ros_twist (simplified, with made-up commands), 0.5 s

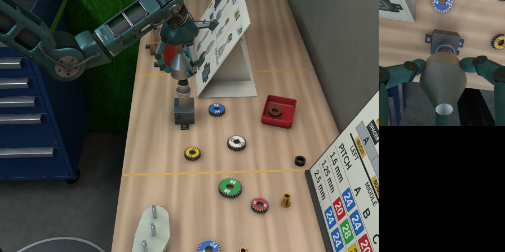R 583 41 183, 0 0 -100, -75 -67 0, 52, tips 0 -32 151, 31 18 152, -30 17 152. Base. Camera 182 -833 858, 32 66 -68, 89 -46 -3

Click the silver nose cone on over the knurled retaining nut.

twist: {linear: {x: 0.004, y: -0.013, z: 0.000}, angular: {x: 0.00, y: 0.00, z: 0.00}}
gripper: {position: 0.037}
thumb: {thumb_x: 0.000, thumb_y: 0.000, thumb_z: 0.000}
index: {index_x: 0.000, index_y: 0.000, index_z: 0.000}
middle: {middle_x: 0.000, middle_y: 0.000, middle_z: 0.000}
cmd_vel: {linear: {x: 0.000, y: 0.000}, angular: {z: 0.000}}
